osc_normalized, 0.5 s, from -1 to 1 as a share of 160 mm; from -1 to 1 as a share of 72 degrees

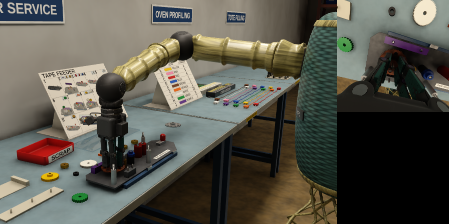R 745 -22 62, -1 0 -100, -47 -89 0, 19. Base. Camera 550 985 488, 3 -97 -25, -100 -3 2

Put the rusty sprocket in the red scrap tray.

[0.102, -0.069, 0.262, 0.000, 0.000, 0.000, 0.83, 0.000, 0.000, 0.000]
